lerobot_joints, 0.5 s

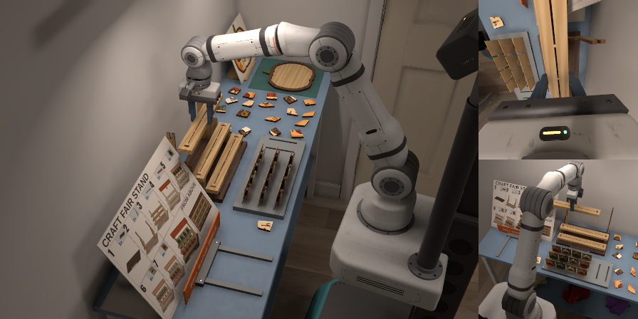R joints -2 26 83 -1 71 -95, 632 22 1044, 0 -1 -100, 99 13 0, 41. Torso joints 440. Camera 1 1181 2010, 31 -69 -65, -92 -40 -1
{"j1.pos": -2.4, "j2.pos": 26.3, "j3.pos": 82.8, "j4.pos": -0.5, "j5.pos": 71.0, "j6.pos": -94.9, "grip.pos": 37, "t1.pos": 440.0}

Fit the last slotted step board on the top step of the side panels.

{"j1.pos": 3.9, "j2.pos": 35.9, "j3.pos": 75.7, "j4.pos": -0.7, "j5.pos": 68.1, "j6.pos": -101.1, "grip.pos": 28, "t1.pos": 440.0}
